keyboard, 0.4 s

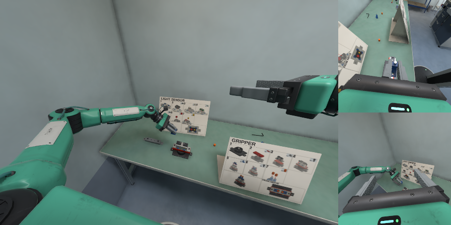R 200 130 254, -51 32 80, 86 11 51, 110. L 37 550 481, 78 58 -24, -30 0 -96, 15. Base. Head 15 40. Camera 1636, 0 64 77, 100 0 0

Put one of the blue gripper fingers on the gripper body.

L> f46 w1 x15
